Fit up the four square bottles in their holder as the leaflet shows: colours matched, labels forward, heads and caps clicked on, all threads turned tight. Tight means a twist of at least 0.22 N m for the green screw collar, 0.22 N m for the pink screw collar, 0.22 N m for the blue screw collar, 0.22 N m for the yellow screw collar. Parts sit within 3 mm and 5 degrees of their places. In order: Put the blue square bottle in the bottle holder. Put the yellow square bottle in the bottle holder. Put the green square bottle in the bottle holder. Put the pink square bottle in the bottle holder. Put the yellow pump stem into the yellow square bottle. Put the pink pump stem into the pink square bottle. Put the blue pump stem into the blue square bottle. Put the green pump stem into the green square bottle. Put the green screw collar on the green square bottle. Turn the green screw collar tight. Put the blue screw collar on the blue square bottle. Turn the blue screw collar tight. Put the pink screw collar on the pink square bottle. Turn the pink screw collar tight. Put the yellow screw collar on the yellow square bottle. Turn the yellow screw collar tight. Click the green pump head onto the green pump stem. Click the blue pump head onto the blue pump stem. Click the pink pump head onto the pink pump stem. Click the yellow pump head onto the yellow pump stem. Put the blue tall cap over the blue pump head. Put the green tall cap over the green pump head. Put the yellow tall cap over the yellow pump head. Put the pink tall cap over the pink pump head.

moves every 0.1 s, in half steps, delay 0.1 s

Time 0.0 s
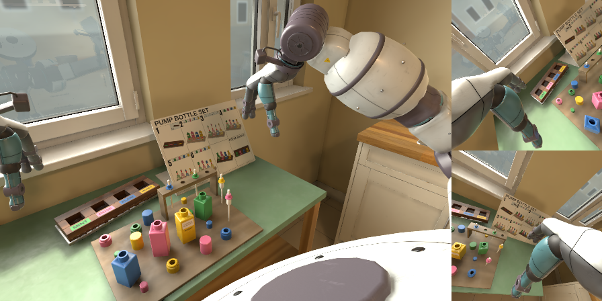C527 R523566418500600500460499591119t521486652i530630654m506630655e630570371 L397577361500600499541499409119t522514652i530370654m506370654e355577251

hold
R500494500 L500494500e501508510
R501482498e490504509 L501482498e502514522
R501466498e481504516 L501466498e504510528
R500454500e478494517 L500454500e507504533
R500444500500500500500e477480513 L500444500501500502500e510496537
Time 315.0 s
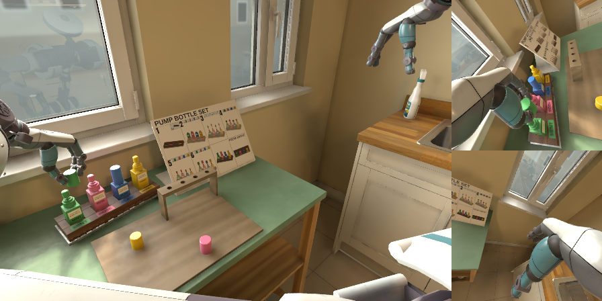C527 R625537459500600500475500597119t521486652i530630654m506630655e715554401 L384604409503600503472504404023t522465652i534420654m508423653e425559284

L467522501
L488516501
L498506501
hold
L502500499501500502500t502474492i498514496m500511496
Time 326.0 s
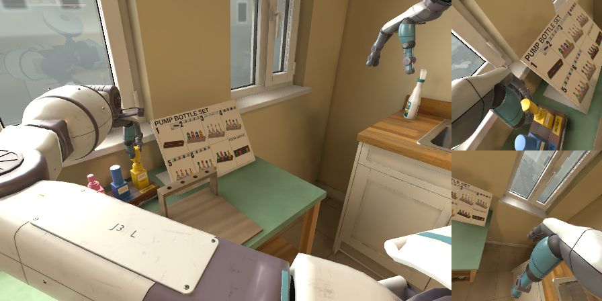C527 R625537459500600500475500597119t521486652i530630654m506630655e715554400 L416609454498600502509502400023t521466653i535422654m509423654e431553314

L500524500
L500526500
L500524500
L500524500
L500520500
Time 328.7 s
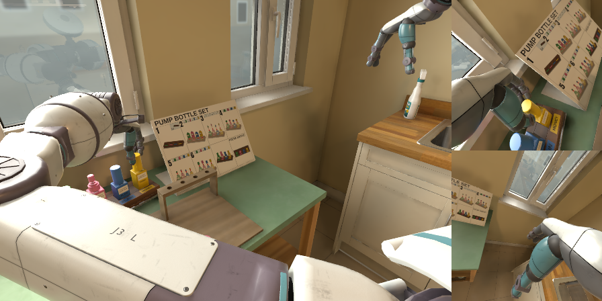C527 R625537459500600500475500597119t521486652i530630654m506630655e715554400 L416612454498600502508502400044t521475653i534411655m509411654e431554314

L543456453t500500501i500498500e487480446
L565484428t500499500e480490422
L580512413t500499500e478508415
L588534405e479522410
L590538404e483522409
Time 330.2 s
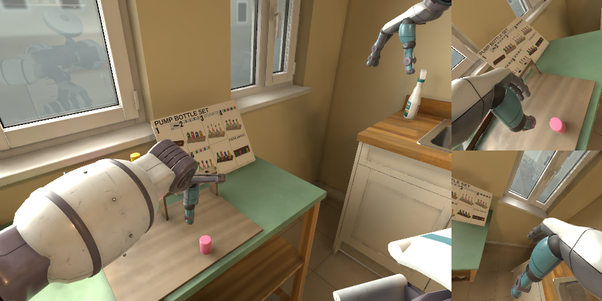C527 R625537459500600500475500597119t521486652i530630654m506630655e715554400 L476625392497600504509504401052t521478653i534406654m509406655e425567261

L532554466
L515544486499502496500
L505526496
hold
L500500500500500500500
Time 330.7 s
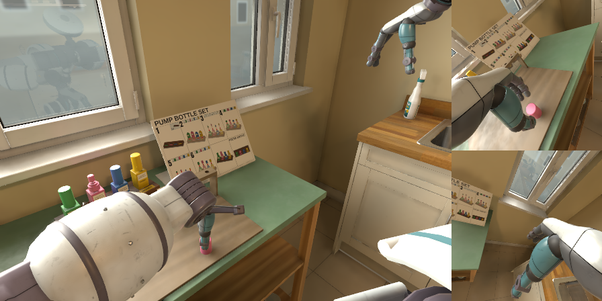C527 R625537459500600500475500597119t521486652i530630654m506630655e715554400 L484637384499600503508503400052t521478653i534406654m509406655e426570258

hold
L498504501t500498500i500501500m500502500
L499520502t500495500i500505500m500505500
L499538502500498500500t500495500m500505500
L499544502t500495500i500504500m500505500
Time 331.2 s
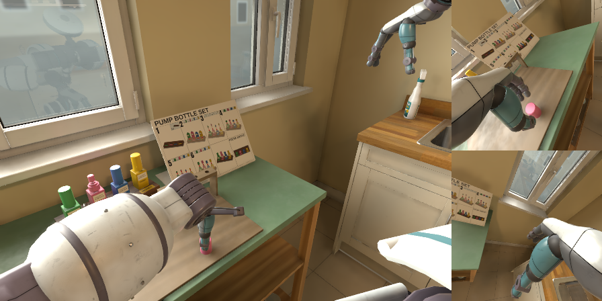C527 R625537459500600500475500597119t521486652i530630654m506630655e715554400 L484638384499600503508503400049t521476653i534407654m509408655e425570258

L498536501t500496500i500504500m500505500
L500520500t500496500i500504500m500505500
Lt500496500i500504500m500505500
Lt500495500i500504500m500505500
L499500498t500495500i500504500m500505500
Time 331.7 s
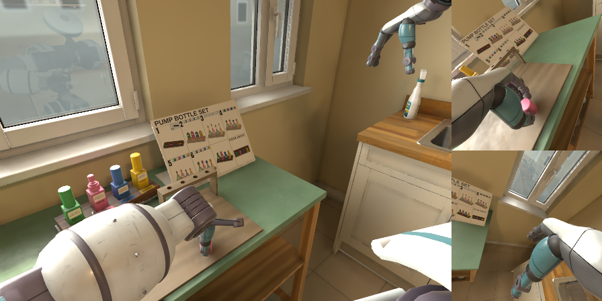C527 R625537459500600500475500597119t521486652i530630654m506630655e715554400 L483646384499600503509503400034t521470653i534414654m509416655e425570260

Lt500495500i500504500m500505500
Lt500500499i500504500m500501500
Lt500498499i499500500m500501499
Lt501487497i499504499m500506498
Lt502477494i499508498m499511496
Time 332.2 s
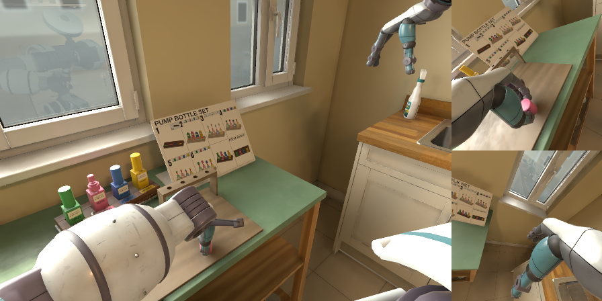C527 R625537459500600500475500597119t521486652i530630654m506630655e715554400 L483646384499600503509504400028t522468653i534419655m509419655e425570259

Li499509497
Li499510497
hold
L500496500
L500490500
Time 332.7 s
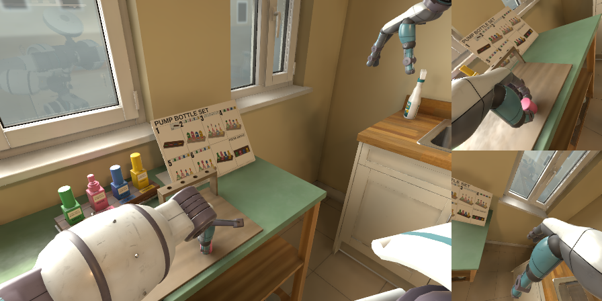C527 R625537459500600500475500597119t521486652i530630654m506630655e715554400 L483646384499600503509503400024t522464653i534419654m508422654e425570259

L497478503
L489464505
L463450517
L437440528
L411440539
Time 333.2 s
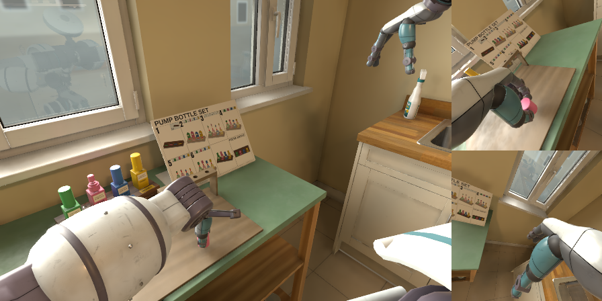C527 R625537459500600500475500597119t521486652i530630654m506630655e715554400 L480638386499600503509504400023t522464653i534419654m508422654e426570257

L396442545t501478493i498511497m500510496
L389448548500502500500t501475492i497513496m500511495
L385450549t502472491i497514496m500512495
L383452551
L382452552
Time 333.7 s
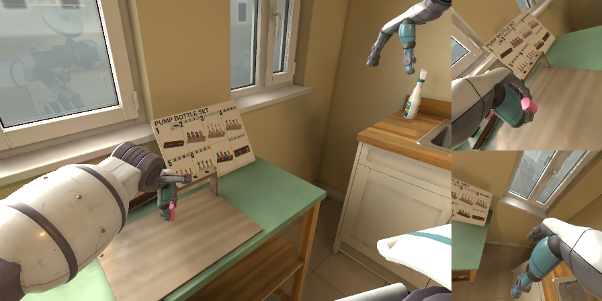C527 R625537459500600500475500597119t521486652i530630654m506630655e715554400 L454624397499600503508503400023t522464653i534419654m508422654e425568258

L382452552
L382452552501500502500
L383454551
L383454551
L385456551
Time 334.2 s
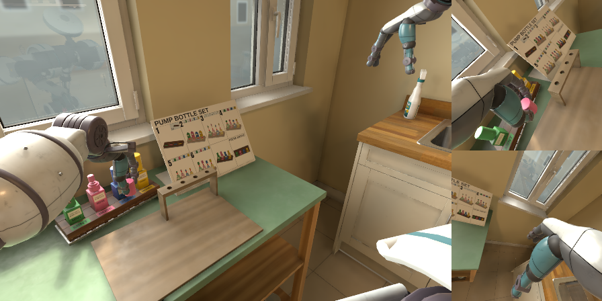C527 R625537459500600500475500597119t521486652i530630654m506630655e715554400 L423612410500600503507503400023t522464653i534419654m508422654e424565268

L387460550
L396468545
L413476539
L439494527
L463510517501500504500
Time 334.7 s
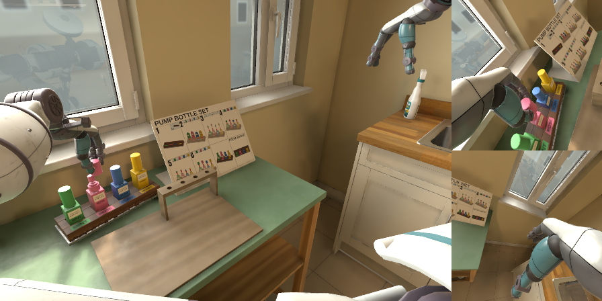C527 R625537459500600500475500597119t521486652i530630654m506630655e715554400 L396602422500600503507503400023t522464653i534419654m508422654e425562286

L483512507
L494504502501500502500
hold
hold
L502506499496500501500
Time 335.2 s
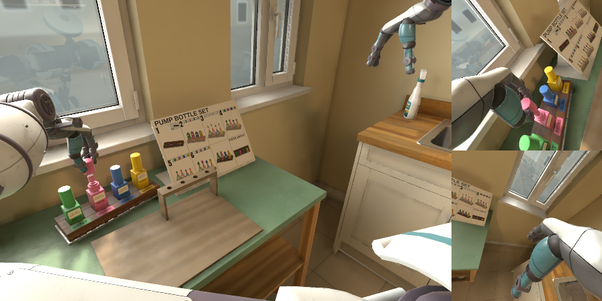C527 R625537459500600500475500597119t521486652i530630654m506630655e715554400 L390604424499600503507503400023t522464653i534419654m508422654e425563289

L501510498492500500500
L502516499492500500500
L500520500
L500524500
L499524498
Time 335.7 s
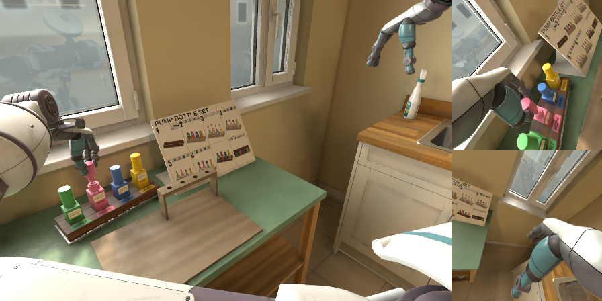C527 R625537459500600500475500597119t521486652i530630654m506630655e715554400 L391607424499600499507499400023t522464653i534419654m508422654e425563291

L500524500
L500524500t501473491i498515496
L500524500
L500524500
L500524500
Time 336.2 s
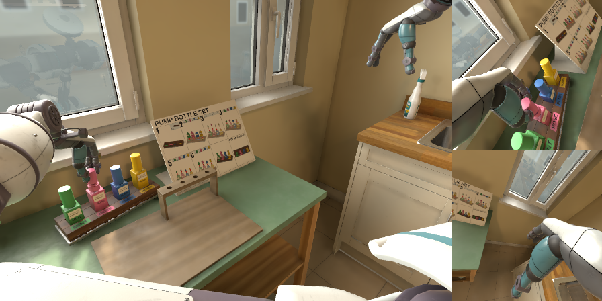C527 R625537459500600500475500597119t521486652i530630654m506630655e715554400 L391613423499600499507499400023t521464653i534419654m508422654e425565290

L500524500
hold
hold
L500508500
L500498500
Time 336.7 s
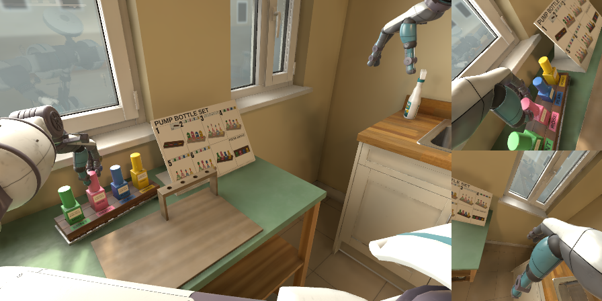C527 R625537459500600500475500597119t521486652i530630654m506630655e715554400 L391615424499600500507500400023t521464653i534420654m508422654e425566290

L500492500
L500486500
hold
L499492498
hold
